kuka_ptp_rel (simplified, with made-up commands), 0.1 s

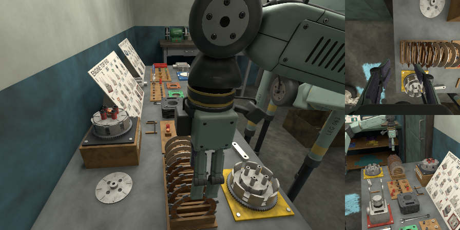R joints -49 107 74 94 -109 -104 -13, 725 -5 183, 0 0 -100, -59 -81 0, 59. Torso joints 595. Base. Camera 903 116 431, -58 -64 -51, -75 67 1

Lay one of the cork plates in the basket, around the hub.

PTP_REL {A1 0.14, A2 -0.28, A3 0.15, A4 0.03, A5 0.20, A6 0.09, A7 0.41}
GRIP(19.2)
